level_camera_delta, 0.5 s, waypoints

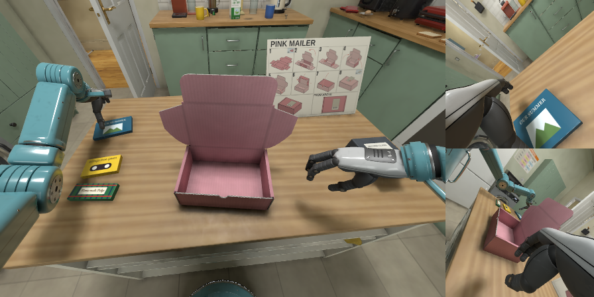R 233 334 194, -22 97 12, -85 -25 46, 38, tips 15 20 124, 21 73 126, 4 73 125. L -449 388 509, -9 100 -1, 35 2 -94, 96, tips 15 36 107, 21 -130 107, 4 -130 108. Base. Head 0 49. Camera 1256, 0 75 66, 100 0 0

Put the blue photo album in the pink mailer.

R500500500500500500499t500500500i500500500m500500500 L501539499t501493506i500508507m500507506 B500500500
